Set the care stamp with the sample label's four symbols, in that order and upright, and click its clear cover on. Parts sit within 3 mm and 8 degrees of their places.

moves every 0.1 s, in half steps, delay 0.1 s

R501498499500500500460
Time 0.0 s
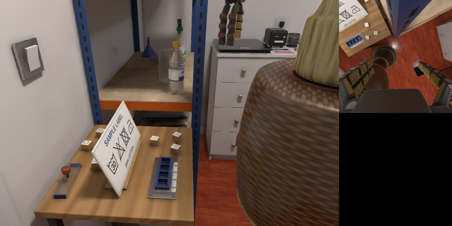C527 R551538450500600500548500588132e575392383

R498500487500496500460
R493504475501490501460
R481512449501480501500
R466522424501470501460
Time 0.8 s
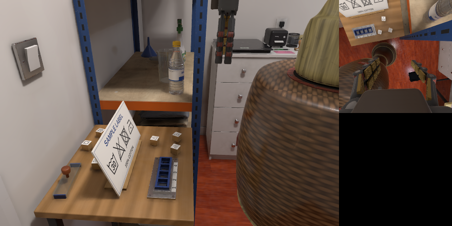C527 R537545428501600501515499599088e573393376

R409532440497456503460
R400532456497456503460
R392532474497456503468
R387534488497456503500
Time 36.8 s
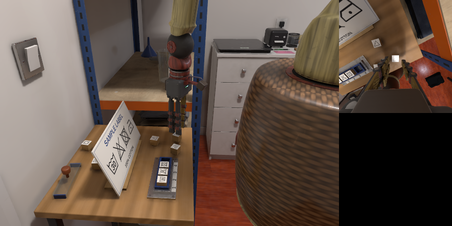C527 R508606433500600500553500585038e528435414

hold
hold
hold
hold
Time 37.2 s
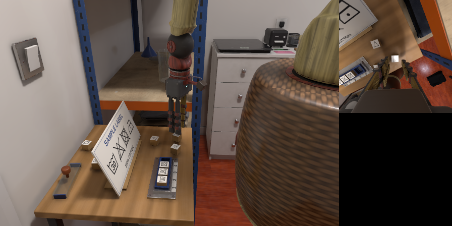C527 R508606433500600500554500584038e528435414

R503498497
hold
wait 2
R500506497
R501516496
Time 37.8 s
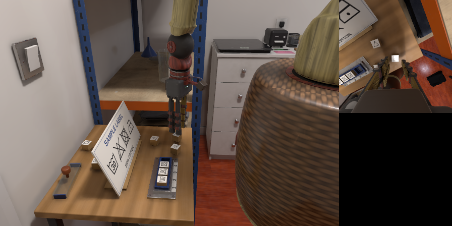C527 R508606432500600500554500584038e528436414

R501526496
R501526499
R500520500
R501512499501502501482
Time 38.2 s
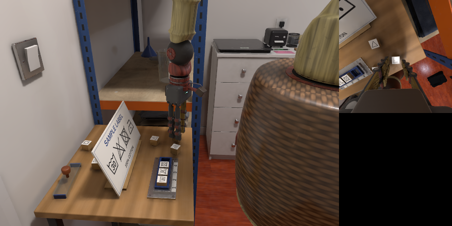C527 R508612432500600500554500584038e526440416

R501504499
R503502497500500500500
hold
hold
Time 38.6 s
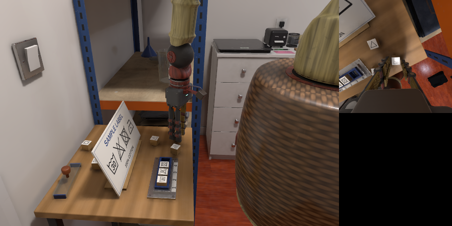C527 R508613432500600500554500584027e525442416

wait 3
R503496500500500500493
R503496500500500500504
hold
hold
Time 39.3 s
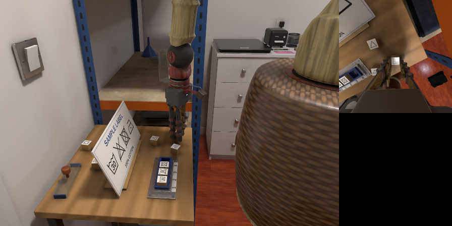C527 R508613432500600500554500584025e526441416

R501488499
R500480497500496500500
R498468490500482500500
R496462480500464500500
R491460471500444500500
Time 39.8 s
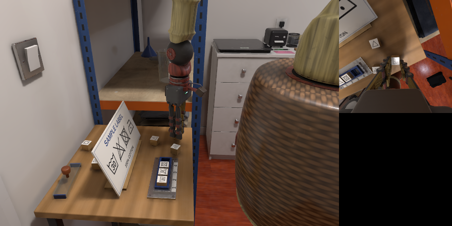C527 R508609431500600500547500588025e527437413

R489466461500428500500
R487470457500418500500
R486474456500414500500
R484480454500414500500
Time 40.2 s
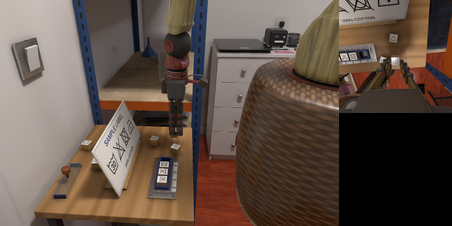C527 R505602423500600500498500600025e526431406

R487486451500414500500
R486492450500416500500
R484496451499416501500
R486500450497416500500
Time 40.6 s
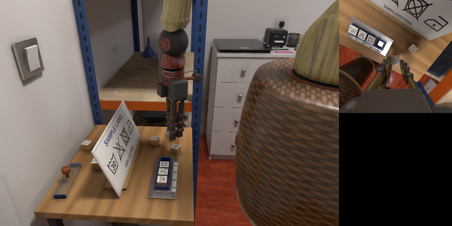C527 R502600414500600501442499581025e523429399

R486500450499414499500
R486500450500416500500
R487504454499422501500
R492512464499438501500
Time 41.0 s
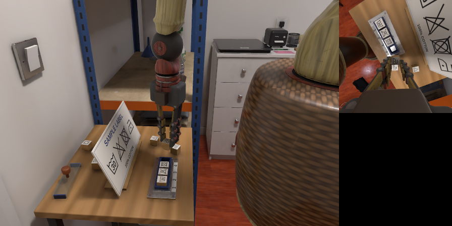C527 R498601404500600500406500535025e520430392

R494520476499456501500
R498520487500476500500
R500516497
R501508501
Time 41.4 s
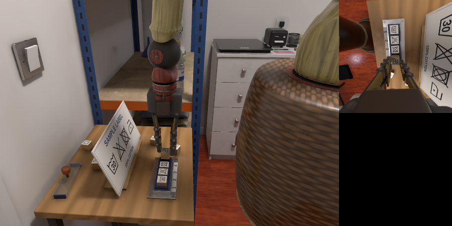C527 R497605399500600500400500508025e516434391

hold
hold
hold
hold
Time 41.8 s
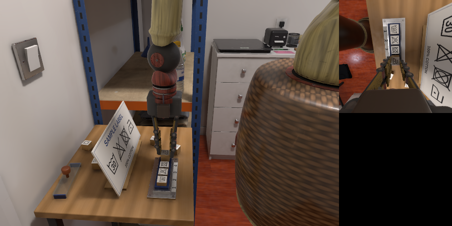C527 R497606399500600500400500508025e516434391

hold
hold
R502496504
hold
hold
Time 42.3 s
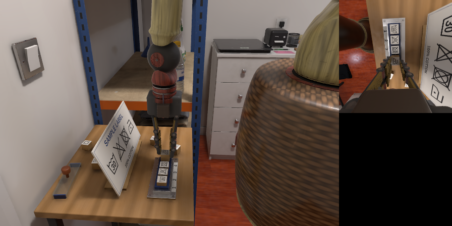C527 R497606399500600500400500508025e516434391

hold
R503498500
R503502500
R503506500
R503508500
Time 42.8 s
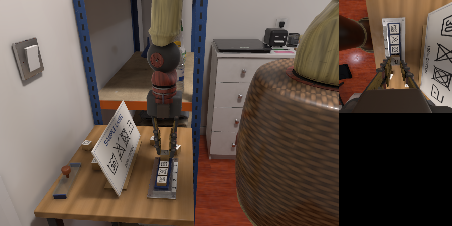C527 R497607399500600500400500508025e516435391

R501508501
R501506501
R503506500
R503508500
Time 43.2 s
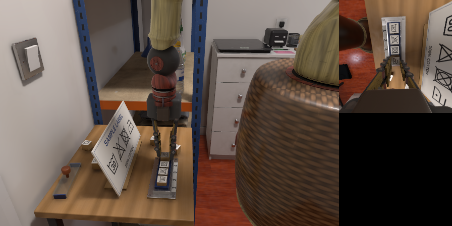C527 R497609399500600500400500509025e515437392

R503508500
R501508501
R501506501
Re511514499
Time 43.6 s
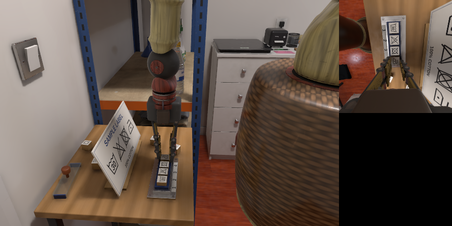C527 R496611399500600500400500508025e514439392

hold
R503498500
hold
hold
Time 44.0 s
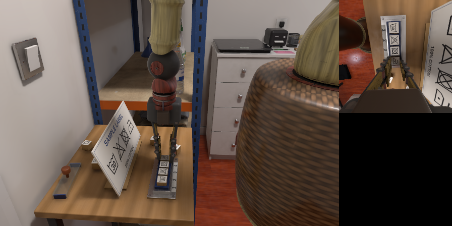C527 R496611399500600500400500508025e515439392

R503498500500502500513
hold
hold
Re507504501
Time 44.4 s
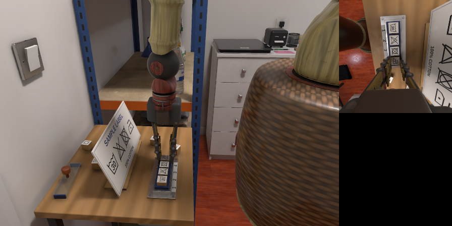C527 R496611399501600500400501509029e514439392

hold
hold
hold
hold
R501490501499500501506
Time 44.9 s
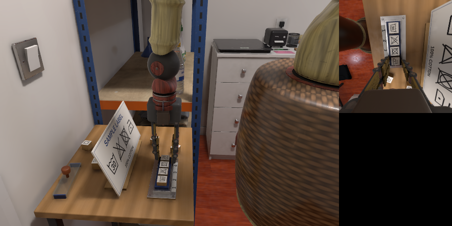C527 R497611399500600500400500509038e515439392

R501478501
R493458499500498500500
R480440496
R457424488501498501500
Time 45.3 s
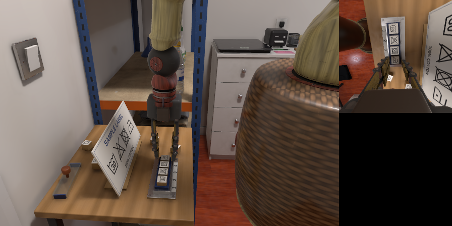C527 R495606399500600500400500509038e518433390

R442416484500498503500
R431412482500496503500
R428412482499496504500
R424412483499496504500
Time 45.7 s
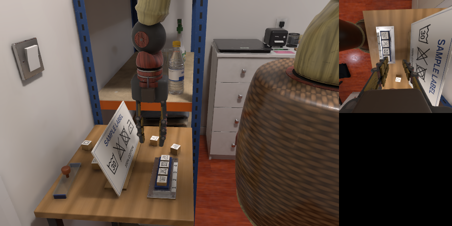C527 R483590396498600501400498507044e522422382

R422416482498496506500
R415430478499496507500
R409448476499496507500
R398470474499496507500
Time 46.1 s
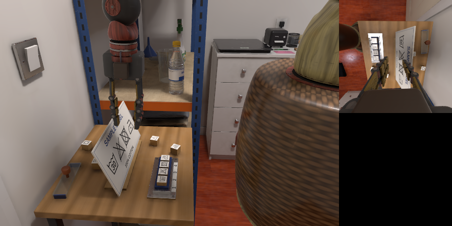C527 R466574392494600500400494504044e523416377

R393492472501496508500
R399520475501496508500
R414542477498496509500
R428568482498496509500
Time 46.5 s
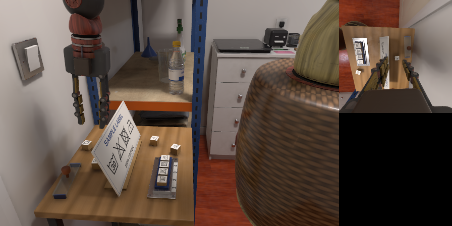C527 R445575386490600501400490501044e512423375

R438584485499496507500
R448592486500496506500
R452586487
R465568491500498503500
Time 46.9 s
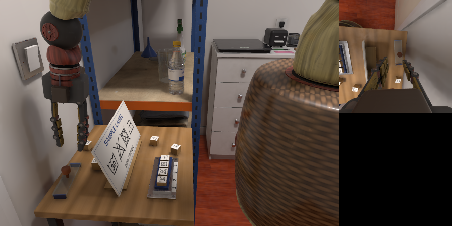C527 R432592383487599500401487499044e499439375

R478544494500498503500
R493520499
hold
hold
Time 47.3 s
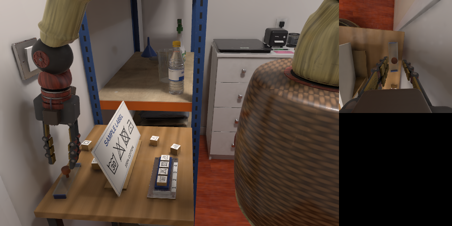C527 R427601382487599500401487497044e496445374

hold
hold
R500510503
R500524503
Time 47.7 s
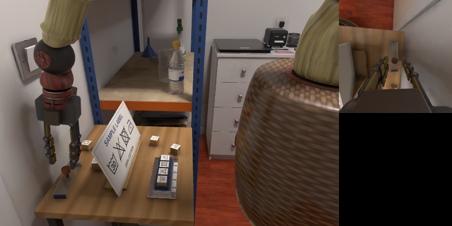C527 R427601382486599500401486498044e496445374

R502542504
R503548503
R504540501
R503522500499500501466
